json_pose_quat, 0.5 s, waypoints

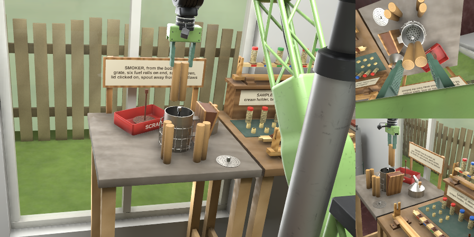R 885 103 302, 0 1 -100, 0 100 1, 56. Base. Camera -446 497 681, 88 -27 -39, -25 -96 9
{"arm": {"position": [0.885, 0.103, 0.302], "rotation": [0.002, -0.002, 1.000, 0.003], "gripper": 0.056}, "base": [0.000, 0.000, 0.000]}

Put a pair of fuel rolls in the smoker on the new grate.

{"arm": {"position": [0.886, 0.104, 0.235], "rotation": [-0.002, -0.002, 1.000, 0.001], "gripper": 0.053}}
